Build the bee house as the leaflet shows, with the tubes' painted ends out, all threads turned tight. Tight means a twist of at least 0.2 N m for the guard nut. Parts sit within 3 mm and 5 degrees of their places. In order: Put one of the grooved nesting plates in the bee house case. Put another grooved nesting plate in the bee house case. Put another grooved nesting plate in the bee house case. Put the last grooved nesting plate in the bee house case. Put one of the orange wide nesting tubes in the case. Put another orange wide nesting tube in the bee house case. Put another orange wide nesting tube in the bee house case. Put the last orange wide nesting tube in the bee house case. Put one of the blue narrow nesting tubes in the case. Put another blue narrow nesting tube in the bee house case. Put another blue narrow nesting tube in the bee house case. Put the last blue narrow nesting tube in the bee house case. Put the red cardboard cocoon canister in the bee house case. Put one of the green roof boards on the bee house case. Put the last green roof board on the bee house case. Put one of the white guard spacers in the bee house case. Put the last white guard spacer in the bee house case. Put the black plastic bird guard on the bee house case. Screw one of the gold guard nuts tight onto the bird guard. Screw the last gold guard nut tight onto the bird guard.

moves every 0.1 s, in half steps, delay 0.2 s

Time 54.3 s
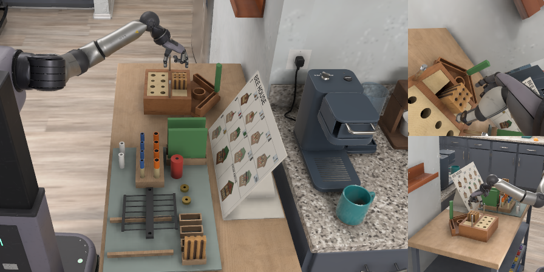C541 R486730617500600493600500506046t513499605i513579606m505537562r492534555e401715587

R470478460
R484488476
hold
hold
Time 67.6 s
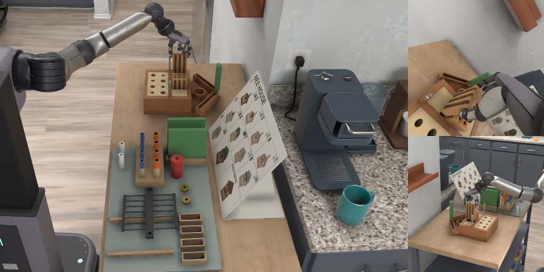C541 R491727629500600499600500506035t513507605i512569605m505538553r492536547e406707590

R499498498
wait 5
R497496495
R498496493
hold
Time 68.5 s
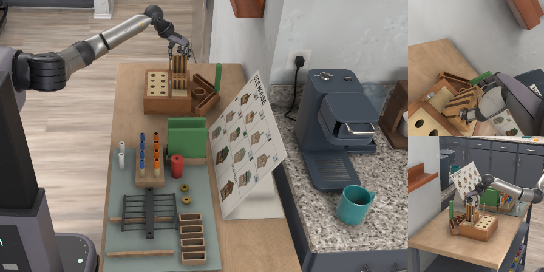C541 R491729629501600499600499505035t513507605i512569605m505538553r492536547e406708590

hold
R497498497
hold
hold
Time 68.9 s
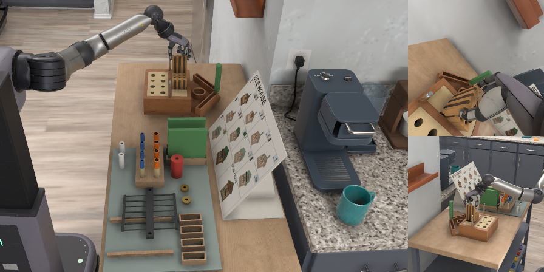C541 R491729628501600499600499505035t513507605i512569605m505538553r492536547e405708590

hold
R498502493499500502500
R498504491
R498508491
R500510494
R499512496
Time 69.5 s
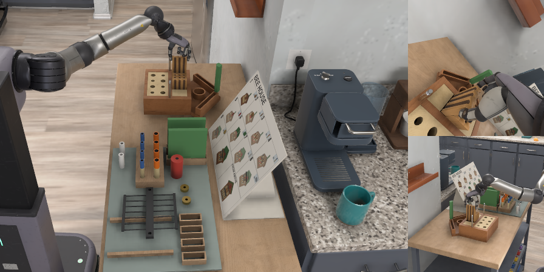C541 R491729628500600499600500505035t513507605i512569605m505538553r492536547e405709590

R499512498
hold
hold
hold
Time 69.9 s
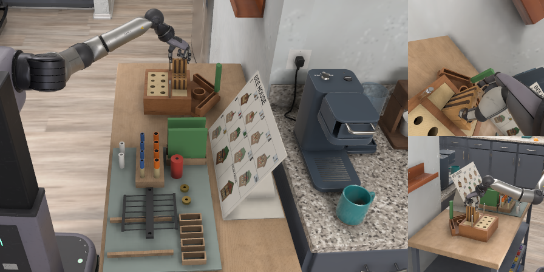C541 R491732627500600499600500505035t513507605i512569605m505538553r492536547e405710589

R498518499e502516492
R498540501
R498558499
R498560499t502514499i501487499
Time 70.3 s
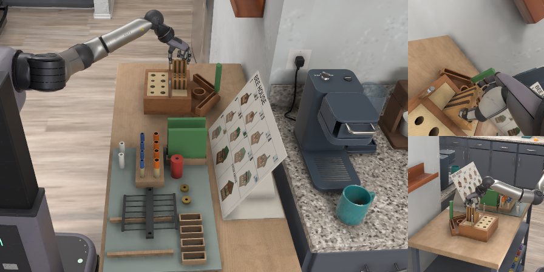C541 R491734627500600499600500505035t513507605i512570605m505538553r492536547e405710589

R496550499t500505500i500496500
R496536499t500499500i500501500e498518491
Rt499498500i500502500e502512494
R499506498t499497500i500503500
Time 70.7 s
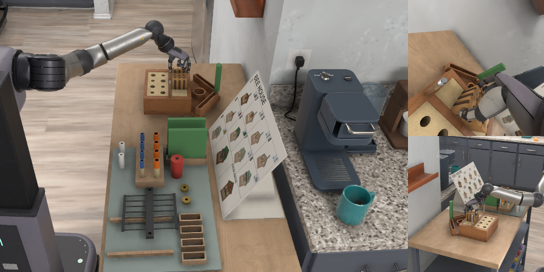C541 R491744628500600499600500505035t513506605i512571605m505538553r492536547e404715587

Rt500496500i500504500
Rt500494500i500507500m500499504r500499504
Rt500496500m500500505r500498505
Rm500500505r500498506
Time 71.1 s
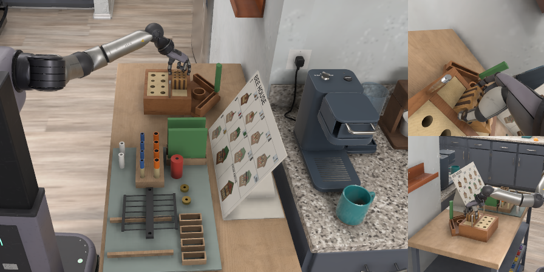C541 R491745628500600499600500505042t512502605i512576605m505538553r492535548e405716587

R499490498m500500505r500499504
R498478499m500499504r500500503
R495456496m500499504
R491434489e495478511
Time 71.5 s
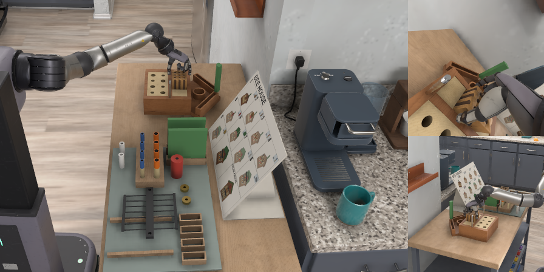C541 R491745627500600499600500505046t512499605i512579605m505537559r492534554e405716587

R481420473r500500501e483482509
R465422450e465492506
R451434433500498500500e449500502
R447448426e444506498
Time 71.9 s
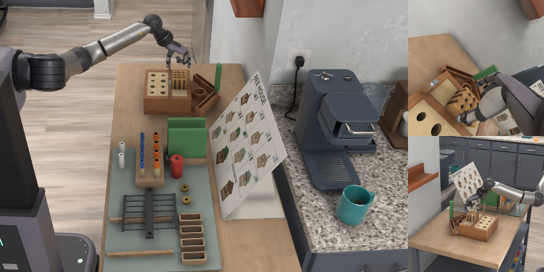C541 R489734625500600499600500505046t512499605i512579605m505536562r492534555e403713588

R451460433e453506496
R464474447
R477484466
R487492481
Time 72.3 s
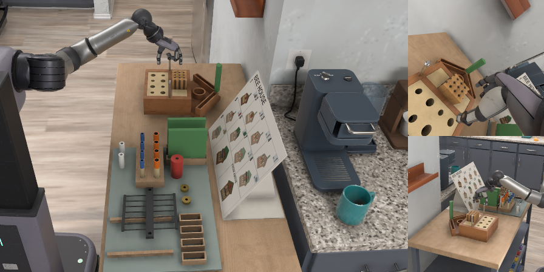C541 R481725613501600499600499506046t512499605i512579605m505536562r492534556e394713588

hold
hold
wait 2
B506502504
B519507512
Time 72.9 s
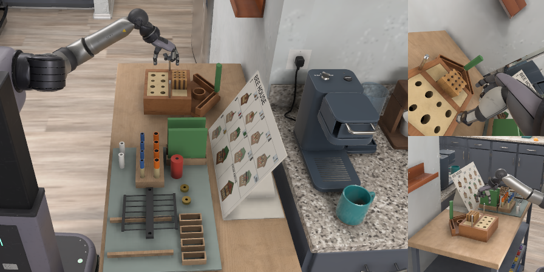C541 R479724610500600499600500506046t512499605i512579605m505536562r492534556e392714588

B533513522
B545519529
B553522535
B556524537
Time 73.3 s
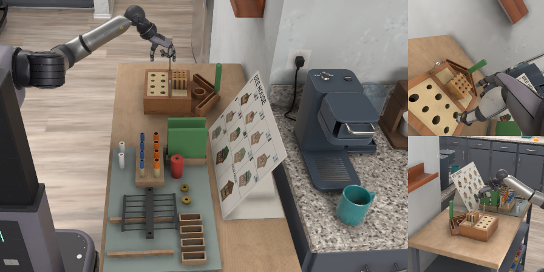C541 R473724619500600499600500509046t512499605i512579605m505536562r492534556e386714596

B555523537
B550521533
B542517528
B530512520
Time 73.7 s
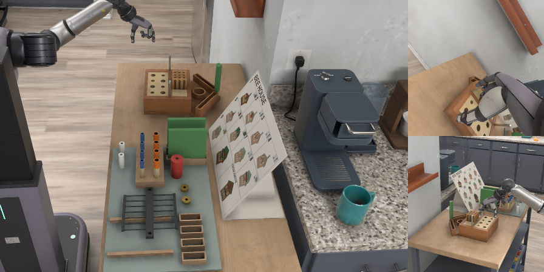C541 R448724658500600499598500520046t512499605i512579605m505536562r492534556e363714626

B515506510
hold
hold
hold
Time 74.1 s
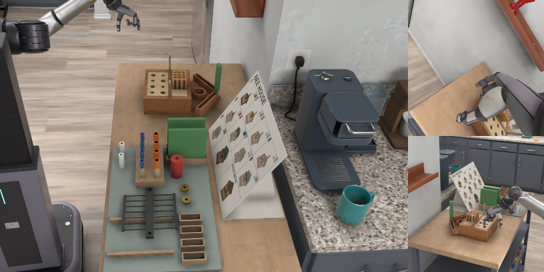C541 R436725674501600498597500525046t512499605i512579605m505536562r492534556e355714634

hold
hold
hold
hold
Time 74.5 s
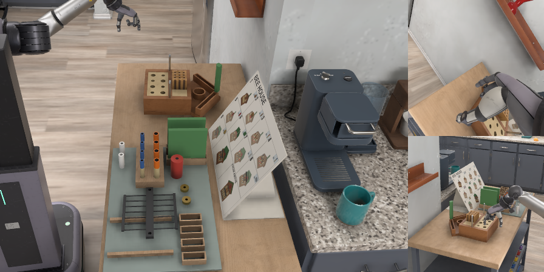C541 R437724673500600499597500525046t512499605i512579605m505536562r492534556e355714633

hold
hold
hold
hold
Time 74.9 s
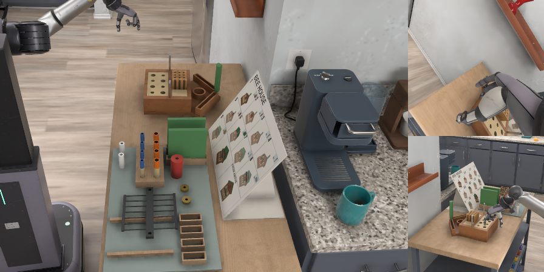C541 R437724673500600499597500525046t512499605i512579605m505536562r492534556e355714633

Rt500499500i502502500m499500506
Rt500495500i504506500m499505521
Rt500492500i505508500m499525538
Rt500492499i506507499m500544536
Ri504504499m501545522
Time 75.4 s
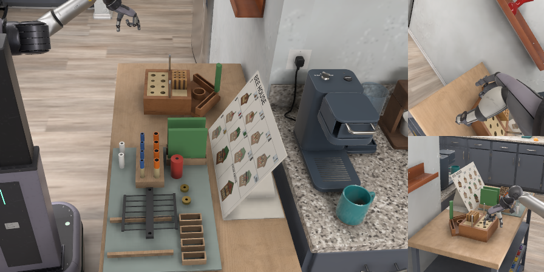C541 R436724673500600499597500525051t512496605i515584605m504537575r492534556e355714634

Rt500497499m501533506
Rm501516500
hold
hold
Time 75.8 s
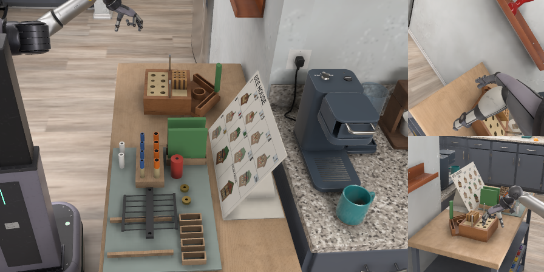C541 R436724673500600499597500525081t512490603i520589604m505587605r492534556e355714634

Rm500501500
R503498490t500513502i500493501m500492500
R513498477500502500500t500517502i500488501m500488500
R533498453500504500500i500488500m500488500
R551496428500506500500t500511500m500488500e534508506
R565496407500508500500t500510500i500493499m500488500e546508507
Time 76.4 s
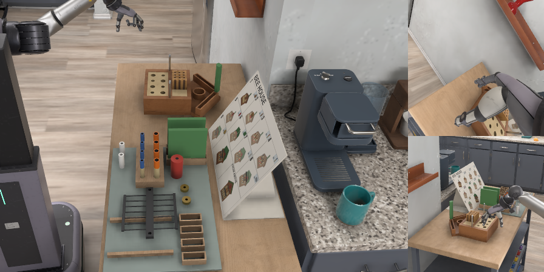C541 R437724672500600499597500525071t512499605i519582606m505583605r492534556e355714634

R574496393500510500500t500512500i500488500m500488500e557512506
R576496385500512500500t500512500i500487500m500488500e562506508
R575496381500512500500t500505500i500488500m500493500e569506506
R571496379500512500500t500503500i500495500m500495500e572502505
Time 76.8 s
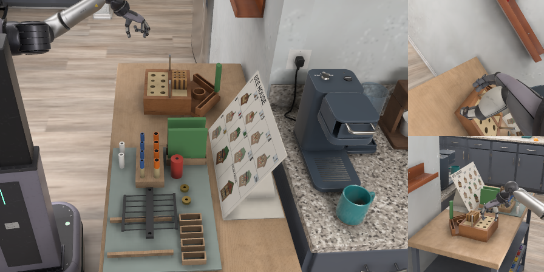C541 R448724658500600499598500521044t512512605i519570605m505568605r492534556e361715635

R568494378501512498500i501500500m500499500e577500502
R564496375501514498500t500506498i500499499m500497499r500500499e580498499
R561496374500514500500t500502500i500498500m500498500r499500500e583498495
R557496373500514500500t501506499i500497500m500497500r500500499e586494492
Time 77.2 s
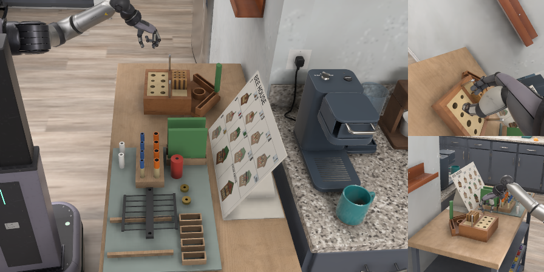C541 R461723637500600499599500514029t512519605i520560605m505560605r492534556e373715636

R553494372500510500500t501510498i500495500m500495499r500500498e589492487
R548494368500510500500t500499500i500499500m500499500r500500501e591490483
R540496366500508500500m500501500r500500501e590490477
R532496364500510500500e590488471
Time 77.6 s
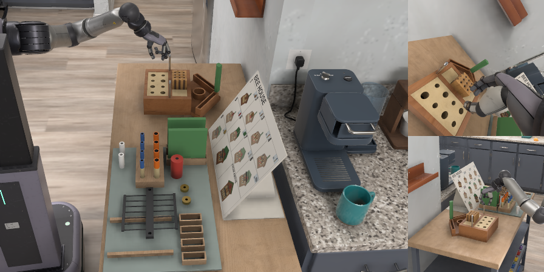C541 R471723616500600499600500506020t513525604i520558605m505557605r492534554e387714635

R525496361501510498500e587486466
R515494360501510498500t500498500e584484463
R504496359501510498500e582482458
R496496359500510500500e581480451
